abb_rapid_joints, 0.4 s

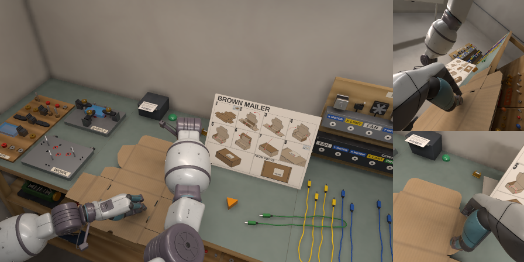R joints 93 12 -56 43 57 -79 34, 949 -78 43, -40 23 -89, 90 -8 -43, 32, tips 21 22 153, 21 94 154, 8 54 93. L joints 45 30 -43 110 17 -26 8, 722 -41 27, 61 -33 -72, -46 60 -66, 0, tips 21 -51 152, 24 -70 155, 8 -54 93. Torso joints 471. Base. Camera 195 -451 1009, 69 26 -68, 38 -92 3
T_ROB_R: MoveAbsJ [93.3,12.3,-55.6,42.6,56.9,-79.0,33.7], vmax, fine, tool0;
T_ROB_R: g_MoveTo 32.2;
T_ROB_R: Set_thumb [21.4,21.7,153.5];
T_ROB_R: Set_index [21.4,94.4,154.2];
T_ROB_R: Set_middle [8.5,54.3,92.6];
T_ROB_L: MoveAbsJ [45.3,29.6,-42.6,110.4,16.8,-26.0,7.6], vmax, fine, tool0;
T_ROB_L: g_MoveTo 0.0;
T_ROB_L: Set_thumb [20.8,-50.6,151.7];
T_ROB_L: Set_index [24.3,-69.9,155.2];
T_ROB_L: Set_middle [8.5,-54.4,93.1];
Set_torso [471.4];
Set_base [0.0,0.0,0.0];

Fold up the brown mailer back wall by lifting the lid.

T_ROB_R: MoveAbsJ [93.5,12.1,-55.5,41.9,57.0,-78.8,33.3], vmax, fine, tool0;
T_ROB_R: g_MoveTo 32.1;
T_ROB_R: Set_thumb [21.6,21.6,153.6];
T_ROB_R: Set_index [21.2,94.0,154.0];
T_ROB_R: Set_middle [8.4,54.9,92.5];
T_ROB_L: MoveAbsJ [44.9,29.3,-42.9,108.8,16.6,-24.6,7.3], vmax, fine, tool0;
T_ROB_L: g_MoveTo 0.9;
T_ROB_L: Set_thumb [21.4,-40.4,155.2];
T_ROB_L: Set_index [25.0,-70.3,154.7];
T_ROB_L: Set_middle [8.4,-54.5,92.5];
Set_base [-0.1,0.0,0.0];
